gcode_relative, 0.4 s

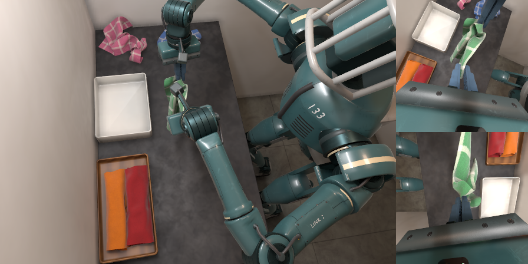R 435 -166 281, 0 25 -97, 98 21 5, 3. L 443 -17 302, 8 -53 -84, -98 -18 2, 9. Camera 511 372 1063, -12 -40 -91, -99 15 6

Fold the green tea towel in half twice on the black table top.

T1 G91 G1 X-0.2 Y5.6 Z-1.4 A3.5 B0.1 C-2.6 S0.0
T2 G91 G1 X1.7 Y0.3 Z36.1 A-0.2 B-0.7 C0.0 S5.1
